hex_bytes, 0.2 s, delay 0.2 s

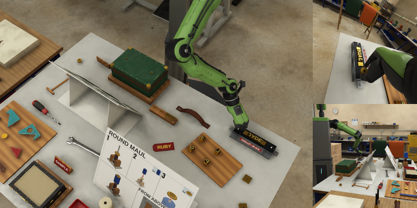R 377 1274 788, 10 99 1, 42 -3 -91, 9, tips 14 30 124, 15 64 125, 6 45 62, -10 43 56. Base. Camera 2150, -1 81 58, 100 1 0

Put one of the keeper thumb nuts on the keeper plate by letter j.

8047F880E7F77F980EFFF800800800800800800800800800800800800800800800
